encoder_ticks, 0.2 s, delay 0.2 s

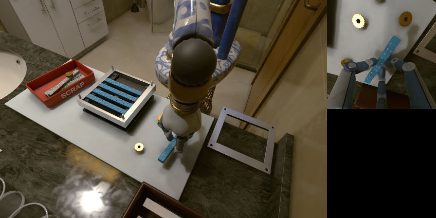R joints -26 34 12 81 -7 66 -57, 498 295 51, 1 0 -100, -11 99 0, 17, tips 0 -20 146, 14 9 145, -11 8 146. Torso joints 400. Camera 722 414 481, -51 -39 -77, -65 76 4
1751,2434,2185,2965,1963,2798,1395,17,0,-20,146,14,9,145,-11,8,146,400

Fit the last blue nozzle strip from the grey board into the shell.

1791,2301,2123,3061,2018,2827,1595,3,0,-16,145,14,6,145,-10,3,144,400
